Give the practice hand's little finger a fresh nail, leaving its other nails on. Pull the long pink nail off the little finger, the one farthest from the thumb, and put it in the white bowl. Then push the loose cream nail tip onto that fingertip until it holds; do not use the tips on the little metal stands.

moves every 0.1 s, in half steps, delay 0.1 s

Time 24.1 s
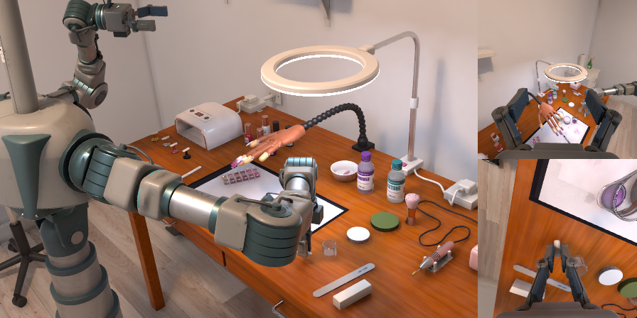C530 R517718513499600500543501590011e498646437 L444591587598508483482503402096e369652636

R486462509502516499500
R480464515504526499500
R472468524504534501500
R468468530507542502500
R467468533510546503500e506496513
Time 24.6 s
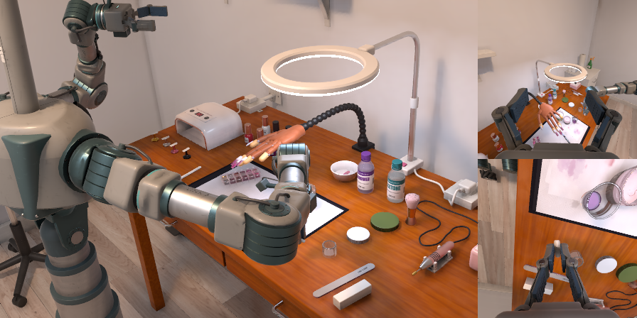C530 R513709516500600502558498581011e498645437 L443591587598508483482503402096e369652636

R465468533510548503500e507496514
R464468536510548505500
R464468538513548506500
R467468539513546506500
R469468538513546506500
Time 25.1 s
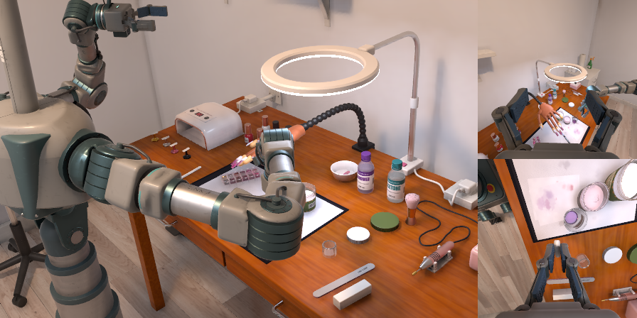C530 R505702525499599511586495551011e500644439 L443591587598508483483503402096e369652636

R469470540513548508500
R469472540513548508500
R472472541513546508500
R472472541513546508500
R472472541511548509500
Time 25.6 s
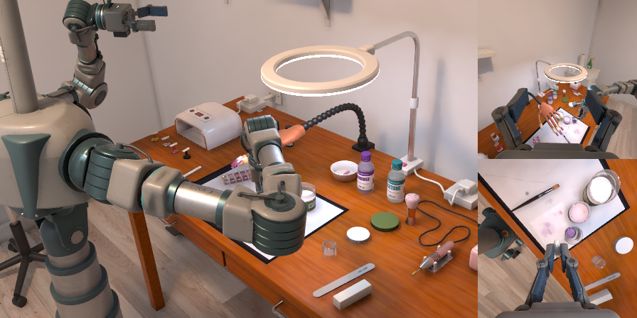C530 R498695535500597523600498508011e502646444 L443591587598508483483503402096e369652636

R473472543511548507500e514510540
R473474545509548508500e516510545
R474474547509548508500e515510556
R476474546506548506500
R479478543504544505500
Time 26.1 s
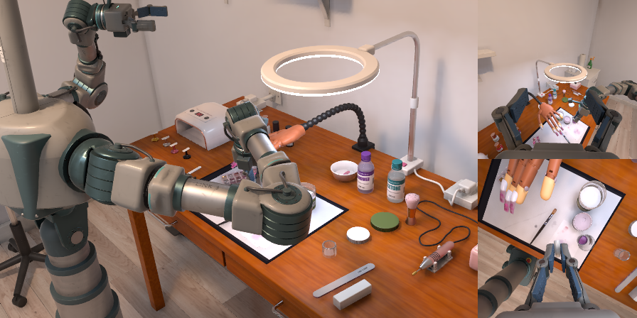C530 R490687549506595531591507460011e505648455 L444591587598508483483503402096e369652636

R481482538503538503500
R486484532503532501500
R493486528503524501500
R502492525500514500500
R509498520500508500500
